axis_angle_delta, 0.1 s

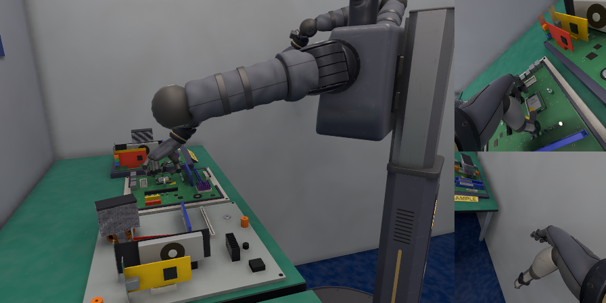R 461 -353 293, 0 0 -100, 100 0 0, 96, tips 15 -12 123, 21 106 124, 4 106 125, -13 107 122, -28 104 102. L 561 281 18, 0 0 -100, -61 -79 0, 28, tips 16 -17 107, 16 -77 108, 6 -43 74, -10 -40 66, -22 -39 59. Base. Camera -202 921 388, 59 -76 -29, -80 -60 -3

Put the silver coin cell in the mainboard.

right position: 0.0 0.0 0.0; rotation: 0.01 -1.00 -0.01 0.1
left position: -0.6 0.2 1.6; rotation: 0.00 0.04 -1.00 0.5; gripper: 2.1; thumb: 0.0 -0.5 0.0; index: 0.0 0.5 0.0; middle: 0.0 0.0 0.0; ring: 0.0 0.0 0.0; little: 0.1 0.0 -0.1
base: 0.0 0.0 0.0
